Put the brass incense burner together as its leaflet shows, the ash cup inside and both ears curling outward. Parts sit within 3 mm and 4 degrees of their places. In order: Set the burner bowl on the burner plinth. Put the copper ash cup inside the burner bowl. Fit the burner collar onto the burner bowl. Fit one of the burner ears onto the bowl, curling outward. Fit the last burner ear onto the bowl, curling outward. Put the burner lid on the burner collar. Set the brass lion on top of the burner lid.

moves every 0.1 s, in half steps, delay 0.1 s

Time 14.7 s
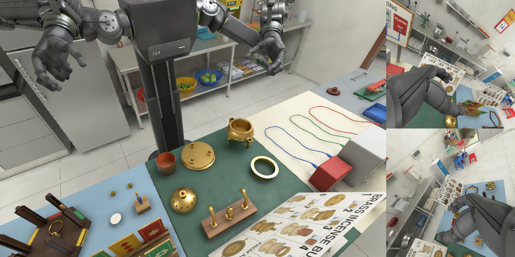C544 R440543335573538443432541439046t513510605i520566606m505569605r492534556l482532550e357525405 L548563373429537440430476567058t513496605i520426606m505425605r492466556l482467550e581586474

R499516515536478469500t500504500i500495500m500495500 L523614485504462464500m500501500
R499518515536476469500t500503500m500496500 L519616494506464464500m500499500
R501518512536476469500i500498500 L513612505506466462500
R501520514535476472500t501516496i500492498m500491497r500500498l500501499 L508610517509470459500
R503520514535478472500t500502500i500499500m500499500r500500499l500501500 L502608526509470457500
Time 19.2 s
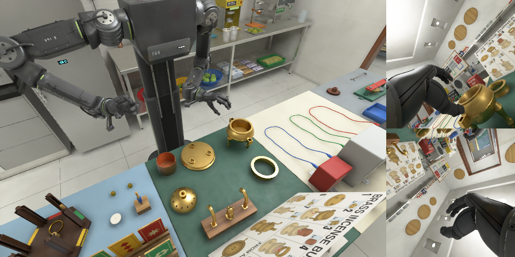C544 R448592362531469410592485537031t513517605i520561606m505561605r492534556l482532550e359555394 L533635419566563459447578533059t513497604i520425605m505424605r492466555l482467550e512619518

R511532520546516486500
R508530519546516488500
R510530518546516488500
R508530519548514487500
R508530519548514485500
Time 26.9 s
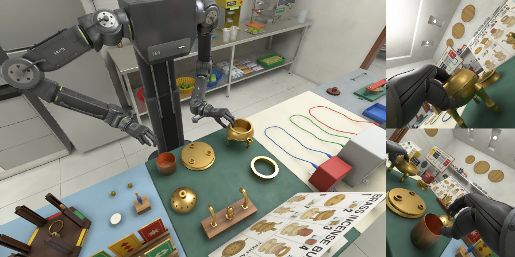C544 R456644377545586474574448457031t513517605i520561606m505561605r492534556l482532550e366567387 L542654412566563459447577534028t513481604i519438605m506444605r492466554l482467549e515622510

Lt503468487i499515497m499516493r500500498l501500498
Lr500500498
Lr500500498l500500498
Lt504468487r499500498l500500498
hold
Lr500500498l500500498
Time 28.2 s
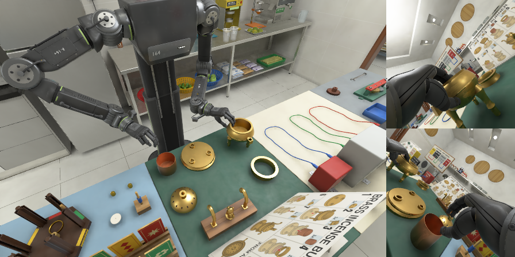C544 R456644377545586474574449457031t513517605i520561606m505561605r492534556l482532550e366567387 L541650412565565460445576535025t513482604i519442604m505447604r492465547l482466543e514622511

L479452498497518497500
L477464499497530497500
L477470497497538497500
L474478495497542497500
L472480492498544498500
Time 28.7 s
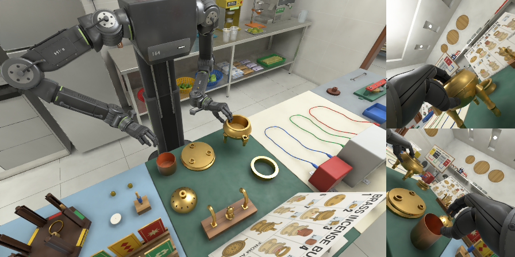C544 R456644377545586474574449457031t513517605i520561606m505561605r492534556l482532550e366566387 L537644410556565449453576544025t513482604i519442604m506446605r491464547l482465543e519620516

L467482491498546498500
L467482489496546499500
L467484489496548499500
L467484489496546499500
L467484489496546499500
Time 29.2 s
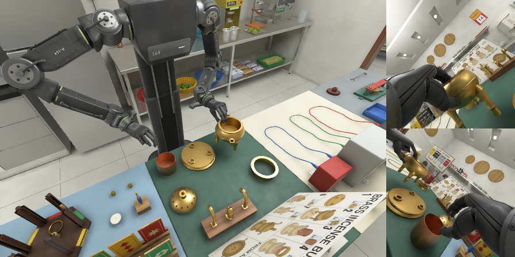C544 R456644377545586474574448457031t513517605i520561606m505561605r492534556l482532550e366566387 L531642407539565435466576556025t513482604i519442604m506446605r491464547l482465543e528618519

L467484489496546499500
L467484489496548499500
L466484487496548499500
L466484487496548501500
L466482485496546501500
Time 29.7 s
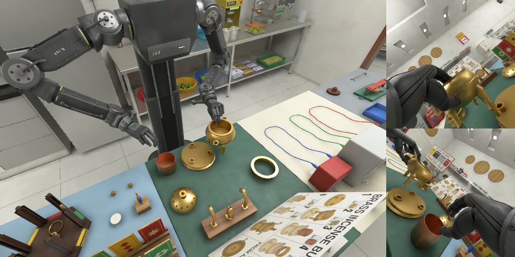C544 R456644377545586474574449457031t513517605i520561606m505561605r492534556l482532550e366566387 L523640404515565426487576564025t513482604i519442604m506446605r491464547l482465543e542613519

L466482487496546501500t504464485r500499500
L468482485496546501500t504465486m498513494
L468482485496546501500
L466482483496546501500
L466482483496546501500t505464485i500509498
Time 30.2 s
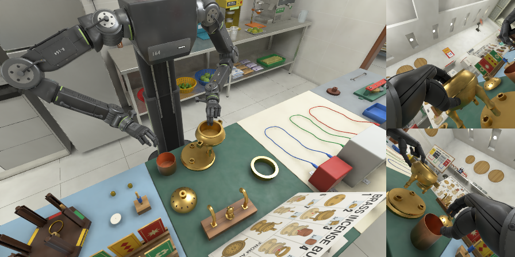C544 R456644377545586474574449457031t513517605i520561606m505561605r492534556l482532550e366566387 L516639400493565425505576565025t513482604i519442605m505447605r491464547l482465543e550611515

L468484485496546501500
L472490486498544500500
L477492489498538502500
L482496492498532502500
L486502493497526503500t503465486
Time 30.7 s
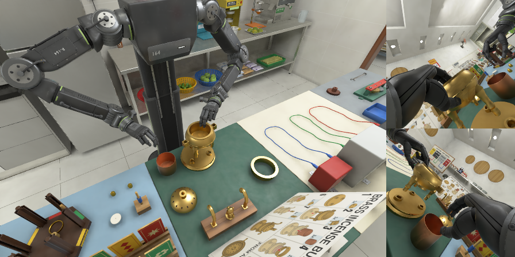C544 R456644377545586474574449457031t513517605i520561606m505561605r492534556l482532550e366566387 L509638397470566431524575561025t513482605i519442605m505447605r491464547l482465543e564606503

L489508496
L492514500t503464485
L494510501
L497504503496502501500
hold
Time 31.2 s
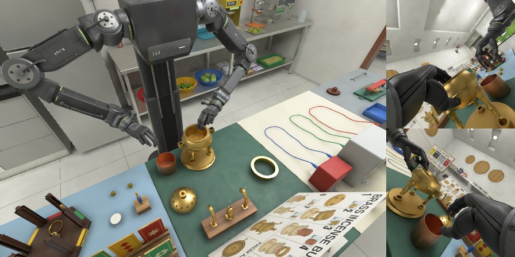C544 R456644377545586474574449457031t513517605i520561606m505561605r492534556l482532550e366566387 L507642396465566433528576559025t513482604i519442605m505447605r491464547l482465543e569603496

hold
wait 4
L498490502
hold
L497490503
hold
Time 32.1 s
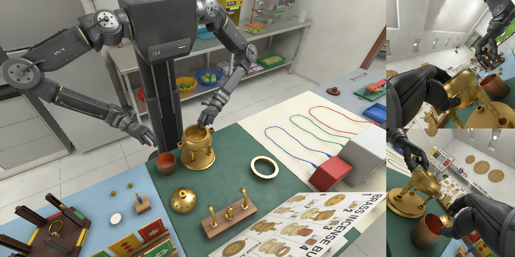C544 R456644377545586474574449457031t513517605i520561606m505561605r492534556l482532550e366566387 L507642396465566433529575559025t513482604i520442605m505447605r491464547l482465543e569603496

hold
hold
hold
L501496506495500503500
L504500507495502505500
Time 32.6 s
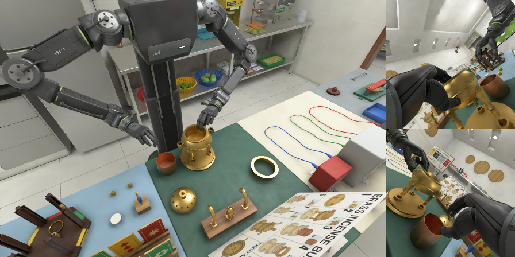C544 R456644377545586474574449457031t513517605i520561606m505561605r492534556l482532550e366566387 L507641396465566433529575559025t513482604i520442605m505447605r491464547l482465543e568603496

L504504509493502506500
L504504509493502508500
L504506507
L503506505
L501506506
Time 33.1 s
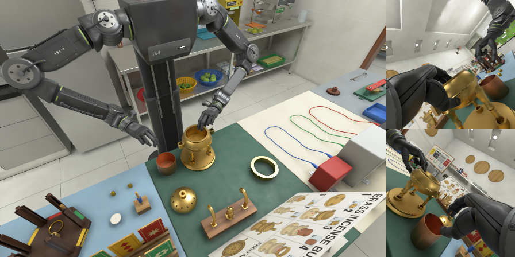C544 R456644377545586474574449457031t513517605i520561606m505561605r492534556l482532550e366566387 L508643397462564433527577558025t512482604i520442605m505447605r491464547l482465543e570602493

L499506504
L499506504
L499506504
L501506504
L501508504
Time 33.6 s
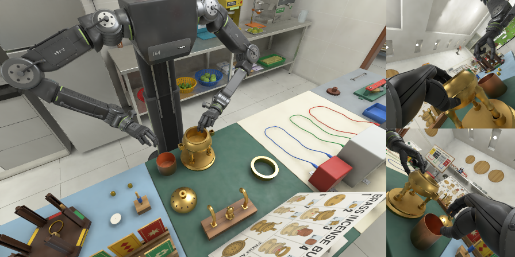C544 R456644377545586474574449457031t513517605i520561606m505561605r492534556l482532550e366566387 L508646397462563433527577557025t512482604i520441605m505447605r491464547l482465543e570602492

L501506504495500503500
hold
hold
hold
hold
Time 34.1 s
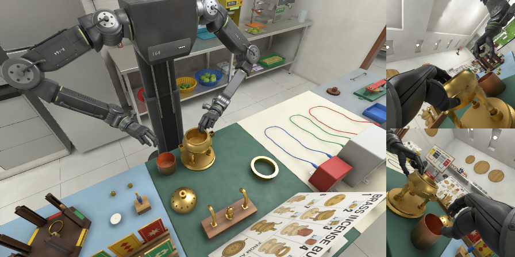C544 R456644377545586474574449457031t513517605i520561606m505561605r492534556l482532550e366566387 L508647397461563432526578557025t512482604i520441605m505447605r491464547l482465543e570602492

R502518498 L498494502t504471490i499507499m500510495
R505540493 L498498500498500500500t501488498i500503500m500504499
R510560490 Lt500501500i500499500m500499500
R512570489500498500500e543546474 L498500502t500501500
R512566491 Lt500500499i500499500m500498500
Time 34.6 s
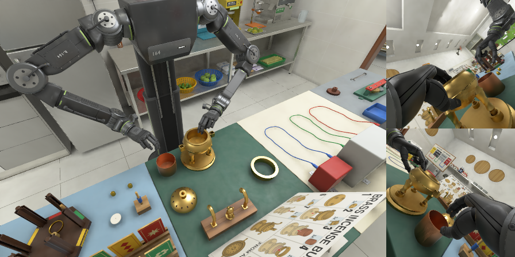C544 R457650376545586474574448457031t513517605i520561606m505561605r492534556l482532550e368570385 L508647397461562432526578557030t512485605i519440605m505446605r491464547l482465543e570602491

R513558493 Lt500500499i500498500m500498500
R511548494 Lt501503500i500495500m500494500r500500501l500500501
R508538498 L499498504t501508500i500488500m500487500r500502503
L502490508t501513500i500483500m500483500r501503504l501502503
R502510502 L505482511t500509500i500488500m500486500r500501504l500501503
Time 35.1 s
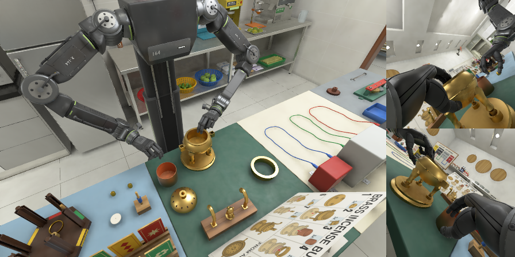C544 R459661374545586475574448458031t513517605i520561606m505561605r492534556l482532550e376577382 L507647397461562432526578556045t512490604i519431605m505436606r491465549l481465544e570603491

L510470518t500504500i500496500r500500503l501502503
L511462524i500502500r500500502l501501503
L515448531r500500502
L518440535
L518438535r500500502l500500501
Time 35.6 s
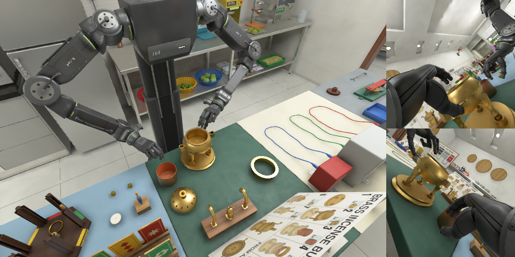C544 R459662374545586475575448458031t513517605i520561606m505561605r492534556l482532550e376579382 L510641401462562432526578557060t512497604i519424605m505425605r492466554l482468549e573599495

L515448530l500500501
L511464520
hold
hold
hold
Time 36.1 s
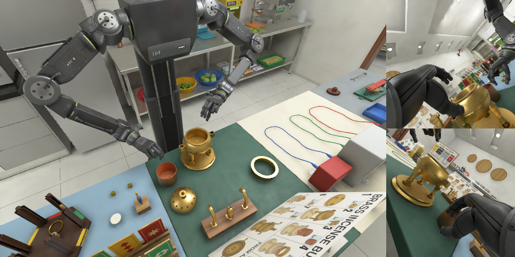C544 R459662374545586475575449458031t513517605i520561606m505561605r492534556l482532550e376579382 L512633405461562432526578557060t512497604i519424605m505425605r492466555l482468550e576593501

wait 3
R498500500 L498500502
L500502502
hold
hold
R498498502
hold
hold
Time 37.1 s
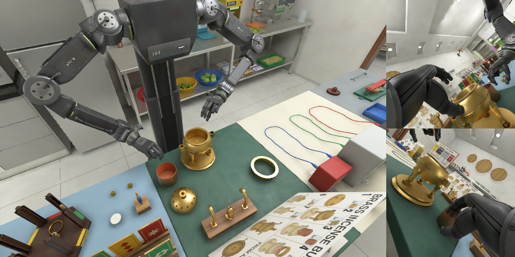C544 R459662374545586475575449458031t513517605i520561606m505561605r492534556l482532550e376579382 L512633405461562432526578556060t512497604i519424605m505425605r492466555l482468550e576593501

R495480505
R491460506500502500500
R490442500500508500500
R494436489500514500500
R504450472500526500500
R516470462500534500500
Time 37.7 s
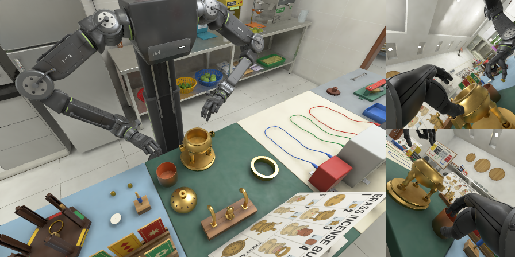C544 R457655374544586473573449455031t513517605i520561606m505561605r492534556l482532550e372574383 L512633405461562432526578556060t512497604i519424605m505425605r492466555l482468550e576593501

R520492461500536500500
R519504465500534500500
R514516472
R511526477498514500500
R511536483
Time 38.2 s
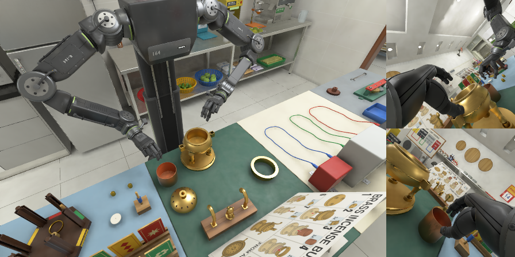C544 R460652366537586465562449441031t513517605i520561606m505561605r492534556l482532550e375576382 L512633405461562432526578556060t512497604i519424605m505425605r492466555l482468550e576593501

R510540488
R510540492e529526492
R509538494e527522492
R505526497
hold
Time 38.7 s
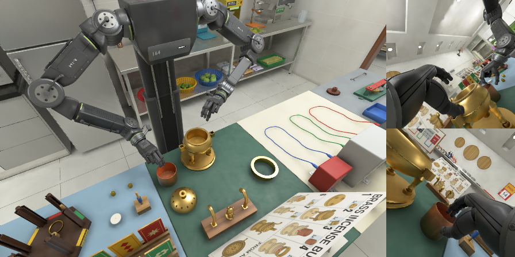C544 R463661363536586464561449439031t513517605i520561606m505561605r492534556l482532550e381582380 L512633405461562432526578556060t512497604i519424605m505425605r492466555l482468550e576593501

hold
hold
hold
Rt501513500i498491500m498490501
Rt502519499i499492501m498491502
Ri499492500m499490500
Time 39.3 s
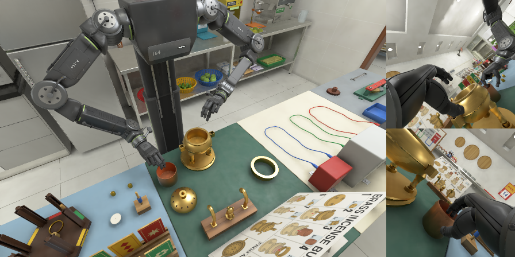C544 R463662363536586463561449439021t513523605i519557606m504556606r492534556l482532550e382583380 L512633405461562432526578556060t512497604i519424605m505425605r492466555l482468550e576593501

Ri499489498m500492498
Rt500506499
Rt500505499m500492498
Rt499507497i500491498m500490497
R498500502t499509496i499488497
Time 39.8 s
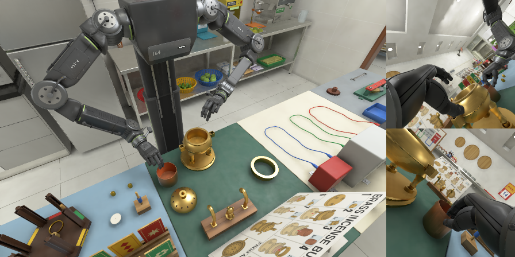C544 R463662363536586463561449439002t514534605i518548605m503549606r492534556l482532550e382583380 L512633405461562432526578556060t512497604i519424605m505425605r492466555l482468550e576593501

Rt499510494i499487495
Rt500513494i499485493
Rt500516493i499488495
hold
Ri497500499
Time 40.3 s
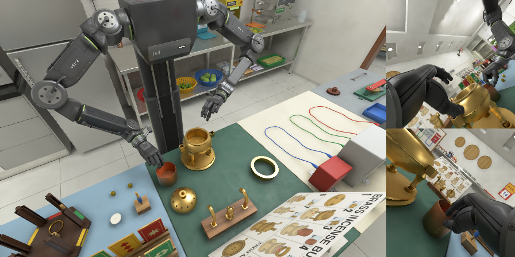C544 R463661363536586464561449439000t513533604i520544605m503546606r492534556l482532550e381582380 L512633405461562432526578556060t512497604i519424605m505425605r492466555l482468550e576593501

Ri497501499
R500498500t502515494i497501499m501493496 L500498502t500496500i501503500m500503500
R500486502t501513494i498496497m501492496 L509496496502494500500t500491500i501509500m500508500e492506512
R498470502t500513495i501490496 L525492491504486499500t500496500i500505500m500506500
R499452506500498498500i502488496 L543492480506476499500t501488499i499506500m500506499r500500499
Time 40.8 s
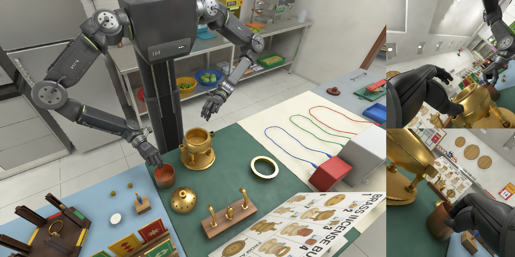C544 R463661363536586464561449439000t513537603i515550605m503546606r492534556l482532550e381582380 L513633405462562432525578557049t512492604i520430605m505430606r492466555l482468550e576593503

R498436509500496498500 L561492472510466498500t500499500i500502500m500502500r500500501
R496422517500486498500 L576498465512458497500t500496500i500505500m500505500
R493412526500476498500 L589504460514454497500t500492499i500505499m500505499r500501500
R491400535500464498500 L599516456514452497500t502474494i499513498m500512497r500500498l500499499
R490392545499458496500 L606526452514452497500t500500501i500501500m500501500r499500500l500500501e503508475
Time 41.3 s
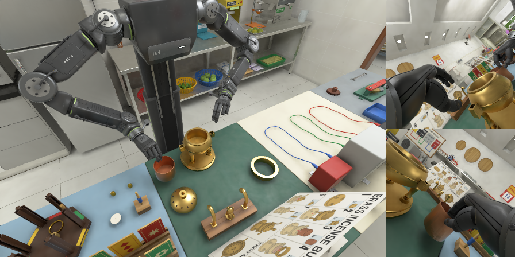C544 R462648366539586467565449444000t513536603i517548605m503546606r492534556l482532550e373572382 L527632398479567429511574567032t513482604i520437605m505437605r492466555l482468550e571597507

R491382553499454496500 L610538449516450497500r500500501l500500501
R493378559499452496500 L611544447516450499500t499513502r500500501
R502386563499450496500 L604548451516450497500
R512400565499450496500 L594552455516450497500
R528424563501450496500 L583556459516450497500
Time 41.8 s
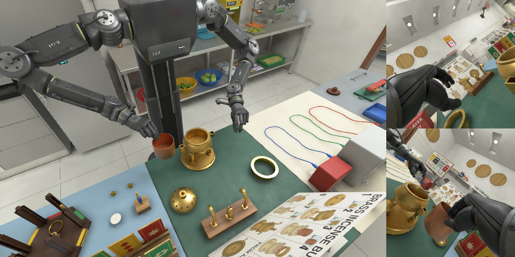C544 R462626376549585480578447467000t513536603i517548605m503546606r492534556l482532550e360556391 L548640388502574433489567574035t513484604i520437605m505437605r492466556l482467550e571600499

R542446560501450496500 L576560463516450497500
R566468559502450498500 L564566465514452497500e469538441
R587482552500452498500 L554570468514454497500
R606492534500462498500e581540413 L537564473512462497500
R613496512e603528400 L524550480510470498500
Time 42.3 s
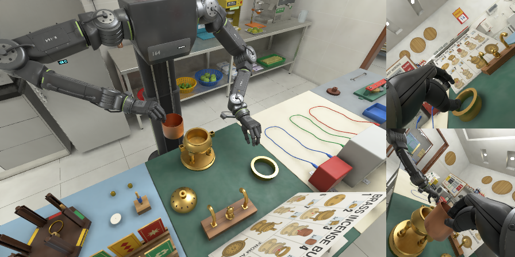C544 R470618387553584496584447490000t513536603i517548605m503546606r492534556l482532550e363557389 L561651381521580443469560573035t512484604i520437605m505437605r492466556l482467550e567606491

R605506493500488498500 L512532491
R586516483 L505516497504490499500
R558526485
R535528490
R516522497
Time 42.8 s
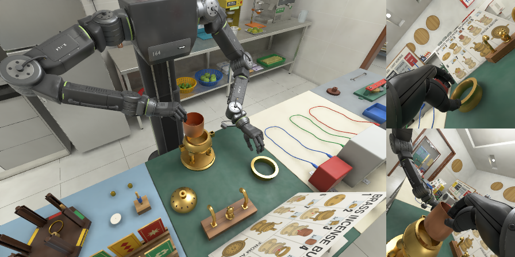C544 R490620386554584502584446500000t513536603i517548605m503546606r492534556l482532550e382564372 L565659379529582451459557571035t512484604i520437605m505437605r492466556l482467550e562610486

hold
R500504500 L498498502
hold
hold
hold
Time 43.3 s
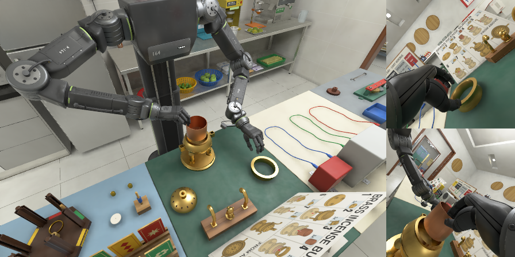C544 R491623385554584502584446500000t513536603i517548605m503546606r492534556l482532550e383565372 L565658379529582451459557571035t512484604i520437605m505437605r492466556l482467550e562610486

hold
R499502504500500498500
R497506507497500497500
R498510509497500495500
R498510509497500495500
R498510509497500495500
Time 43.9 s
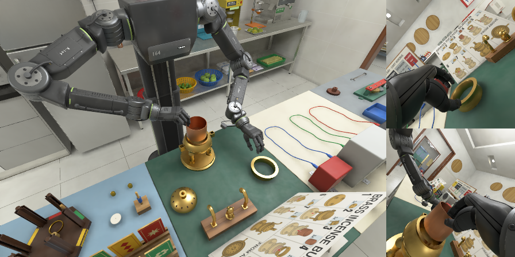C544 R491624386556583501583444500000t513536603i517548605m503546606r492534556l482532550e382567372 L565658379529582451459557571035t512484604i520437605m505437605r492466556l482467550e562610486

R499510506
R499512506
R499512504
R499512504500500498500
R499512504
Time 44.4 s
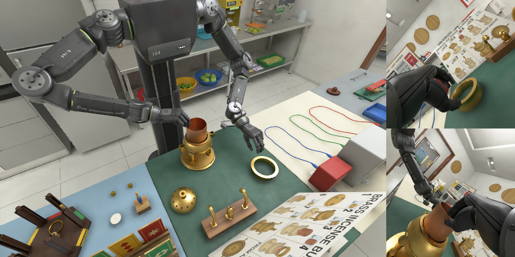C544 R491627387557582500582443501000t513536603i517548605m503546606r492534556l482532550e382571374 L565658379529582451459557571035t512484604i520437605m505437605r492466556l482467550e562610486

R500512502
R500514502
R500512502
R498512502
R499512504
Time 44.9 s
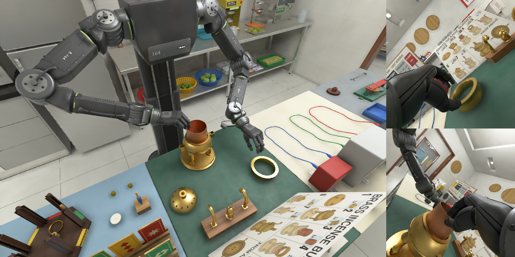C544 R491630387557582500582443501000t513536603i517548605m503546606r492534556l482532550e382573375 L565658379529582451459557571035t512484604i520437605m505437605r492466556l482467550e562610486

R499512504
R500512502
R500512502
R498512502
R499512504
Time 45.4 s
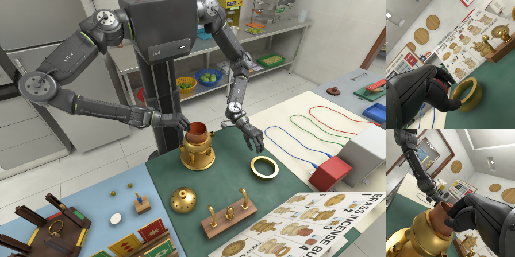C544 R491632387557582500582443501000t513536603i517548605m503546606r492534556l482532550e382575375 L565658379529582451459557571035t512484604i520437605m505437605r492466556l482467550e562610486

R498512502
R500512502
R500514502
R498512502
R498512502
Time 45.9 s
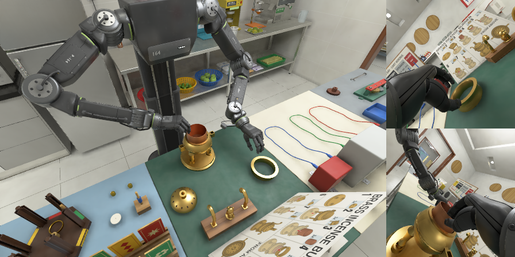C544 R491636387557582500582443501000t513536603i517548605m503546606r492534556l482532550e383578376 L565658379529582451459557571035t512484604i520437605m505437605r492466556l482467550e562610486

R498512502
R498512502
R499512504
R499508504
hold
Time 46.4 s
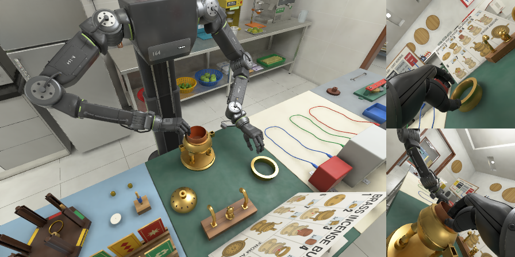C544 R491638387557582500582443501000t512536603i517548605m503546606r492534556l482532550e383579377 L565658379529582451459557571035t512484604i520437605m505437605r492466556l482467550e562610486

hold
hold
R500490502
R498480502
R498472502
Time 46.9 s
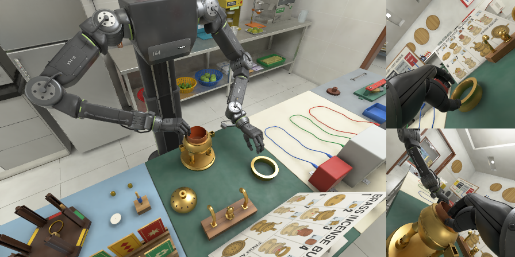C544 R491638387557582500582443501000t512536603i517548605m503546607r492534556l482532550e383579377 L565658379529582451459557571035t512484604i520437605m505437605r492466556l482467550e562610486

R498466502
R501466504
R501466504
R501466504
R500466502
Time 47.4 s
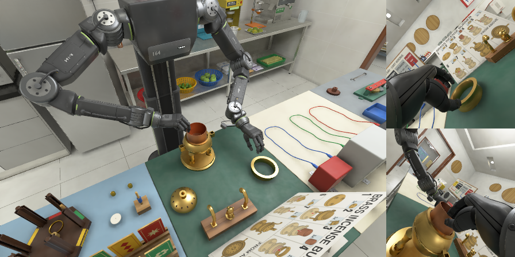C544 R491632387557582500582443501000t512536603i517548605m503546606r492534556l482532550e382575376 L565658379529582451459557571035t512484604i520437605m505437605r492466556l482467550e562610486

R500466502
R498466502
R500462500
R500460498
R500468500
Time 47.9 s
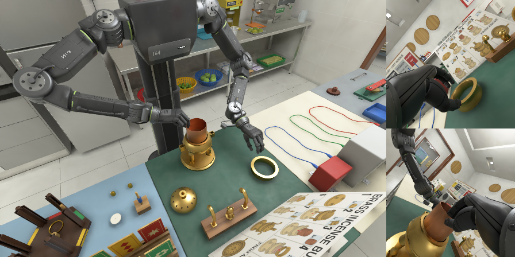C544 R491626386557582500582443501000t512536603i517548605m503546607r492534556l482532550e381571375 L565658379529582451459557571035t512484604i520437605m505437605r492466556l482467550e562610486

hold
hold
hold
hold
hold
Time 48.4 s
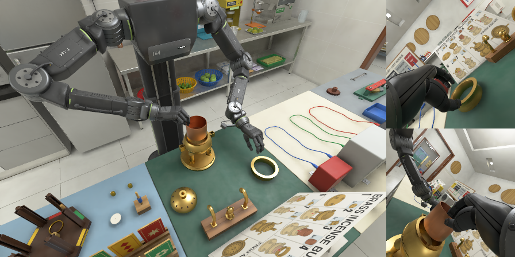C544 R491623386557582500582443501000t512536603i517548605m503546607r492534556l482532550e381569374 L565658379529582451459557571035t512484604i520437605m505437605r492466556l482467550e562610486

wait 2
R501504504
R501508504
R499512504
R499512504
R498512502
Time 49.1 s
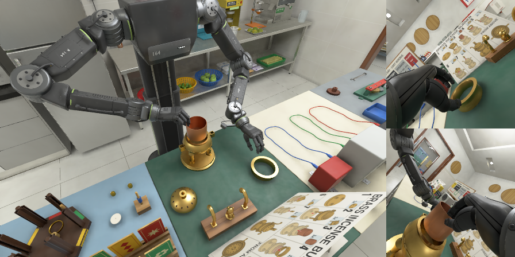C544 R491625386557582500582443501000t512536603i517548605m503546607r492534556l482532550e381570374 L565658379529582451459557571035t512484604i520437605m505437605r492466556l482467550e562610486

R498512502502500500500
R500512502
R501512504
R500512502
R498514502
